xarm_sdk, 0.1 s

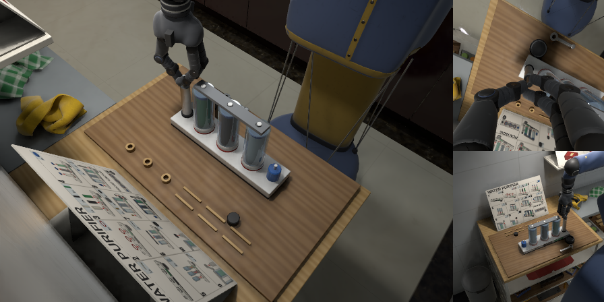R 618 -218 185, 0 0 -100, -31 95 0, 0, tips 0 -12 175, 15 10 178, -15 -1 173. Camera 1069 231 760, -48 -32 -82, -60 80 4
arm.set_servo_cartesian([618.2, -218.0, 184.5, 179.9, 0.0, -162.1])
arm.set_gripper_position(0)
arm.move_thumb(0.0, -12.1, 175.5)
arm.move_index(15.2, 10.3, 177.6)
arm.move_middle(-15.2, -0.7, 172.9)

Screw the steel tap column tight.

arm.set_servo_cartesian([619.3, -217.9, 185.2, 179.9, -0.1, -186.6])
arm.move_thumb(0.0, 8.2, 164.7)
arm.move_index(15.2, -7.7, 168.9)
arm.move_middle(-15.2, -6.5, 169.7)
